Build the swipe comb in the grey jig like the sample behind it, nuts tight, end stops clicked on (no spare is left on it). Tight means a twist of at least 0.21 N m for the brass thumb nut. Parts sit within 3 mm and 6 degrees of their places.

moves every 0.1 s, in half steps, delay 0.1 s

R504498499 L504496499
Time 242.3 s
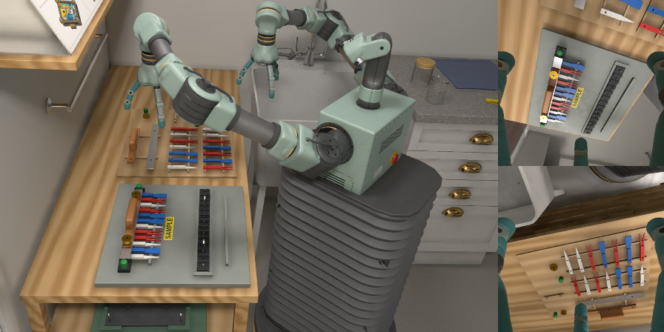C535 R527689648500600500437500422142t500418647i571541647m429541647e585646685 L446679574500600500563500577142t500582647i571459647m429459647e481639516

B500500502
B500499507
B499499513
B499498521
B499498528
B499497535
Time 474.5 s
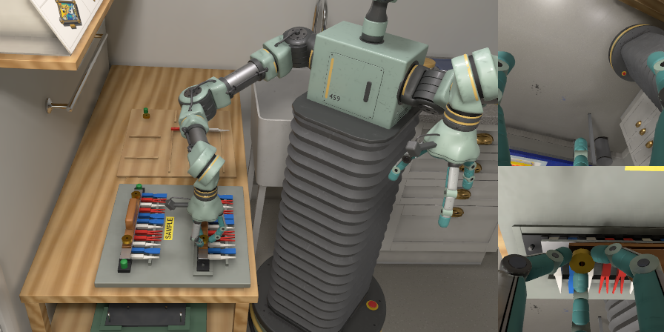C535 R488736502500600500544500590024t500480646i519510646m484509646e478671572 L599639438500600500420500560142t500582647i571459647m429459647e655599476

R500488502
R500476502
R501468504
R501466504500492500500t500503501i497499501m503499501
R499476504500454500500t500510501i491495501m508496501
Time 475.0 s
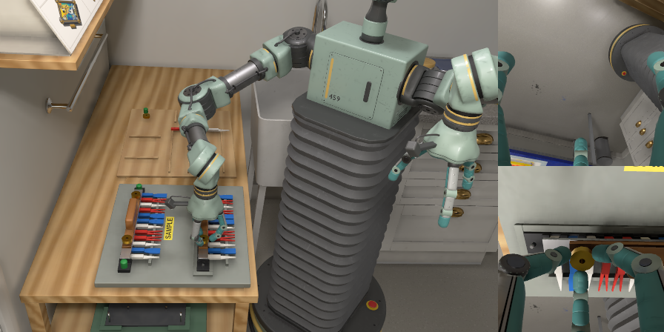C535 R488734502500600500544500590027t500479646i520511646m482510646e477670572 L598639438500600500420500560142t500582647i571459647m429459647e655599476

R497486505500408500500t500507500i490495500m504498500
R494494503500370500500t500506499i495497499m506497499e495472497
R496496503500352500500i498499499
R498496502500344500500t500505498i495498497m507496497
R501496504500342500500t500501500i499500500m501499499
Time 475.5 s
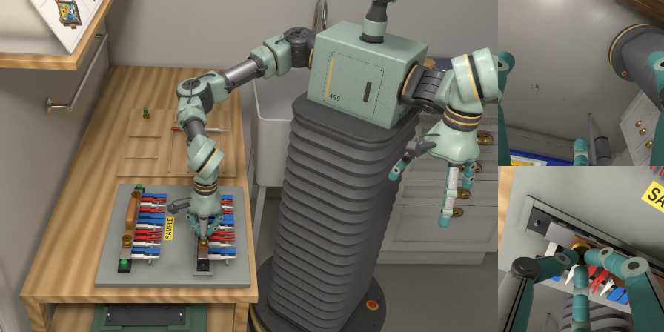C535 R487731502500600500490500600009t500488646i512506646m489506647e476665572 L598639438500600500420500560142t500582647i571459647m429459647e655599476

R501496504500340500500t500503499i495498498m504498498
R501498504500340500500t500499501i501501501m499500501
R499498504500340500500t500502499i497498499m503498499e500476490
R499498504500340500500t500498501i501500502m498501502
R500496502500340500500
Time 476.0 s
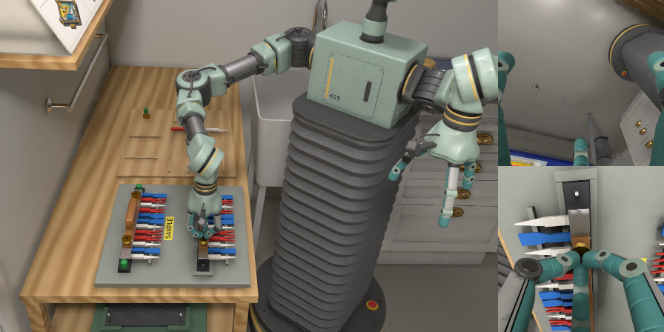C535 R487731503500600500409500542003t500491646i509505645m493504645e475658571 L599639438500600500420500560142t500582647i571459647m429459647e655599476

R500496502500342500500
R500496502500342500500
R501498504500348500500
R500498502500386500500
R501498504
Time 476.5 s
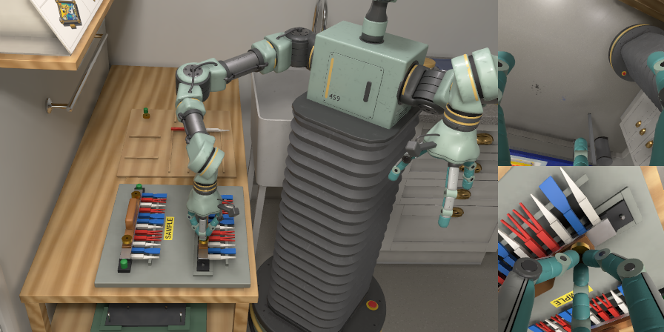C535 R487731502500600500417500444005t500489646i509505647m491505647e474653570 L599639438500600500420500560142t500582647i571459647m429459647e655599476

R500496502500470500500
hold
hold
R501498504
R501500504
